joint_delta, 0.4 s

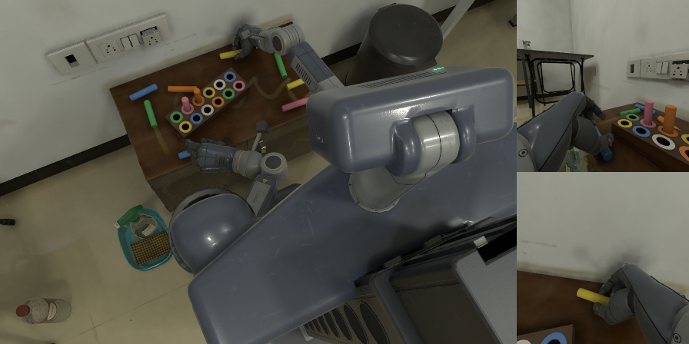R joints -1 32 -9 58 17 -46 25, 655 -79 423, 10 47 -88, 98 -21 0, 6, tips 15 31 124, 16 60 126, 7 43 69, -10 41 61, -22 40 55. L joints -23 -5 -27 85 -80 -95 140, 416 146 452, 75 24 -62, -12 -87 -49, 17, tips 15 -25 125, 15 -70 126, 6 -44 74, -10 -40 66, -21 -39 60. Torso joints 222. Base. Camera -32 219 1479, 28 -17 -95, -43 -90 4

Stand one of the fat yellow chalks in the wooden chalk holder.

R508550444537523373347494t500505499i501495498m500500501r500500501l500500500 L500500500500500500500499t500500500i500500500m500501500r500500500l500500500
